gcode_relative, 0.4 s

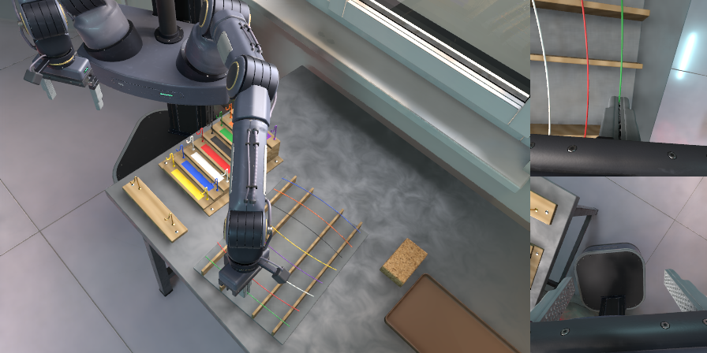R 376 -83 194, 0 0 -100, 0 -100 0, 110. L 684 419 45, 15 6 -99, 89 -45 10, 1. Camera 1032 468 1001, -57 -6 -82, -22 97 8

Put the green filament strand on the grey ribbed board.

T2 G91 G1 X0.2 Y0.0 Z-3.1 A0.0 B0.0 C0.0 S26.6
